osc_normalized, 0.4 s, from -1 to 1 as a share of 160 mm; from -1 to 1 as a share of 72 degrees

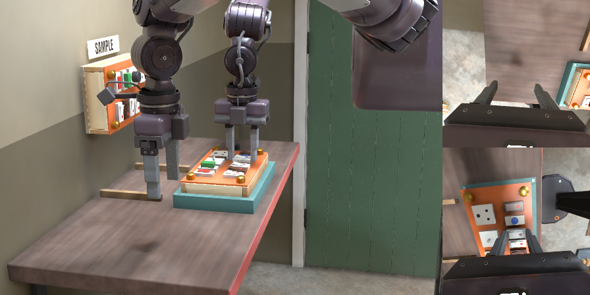R 365 -11 77, 0 0 -100, -100 0 0, 39. L 425 305 122, 0 0 -100, 0 -100 0, 80. Base. Camera 98 1119 432, 26 -92 -28, -96 -26 -3

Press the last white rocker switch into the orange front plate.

[-0.003, 0.000, -0.105, 0.000, 0.000, 0.000, 0.47, -0.002, -0.001, 0.002, 0.000, 0.000, 0.000, -0.45, 0.000, 0.000, 0.000]
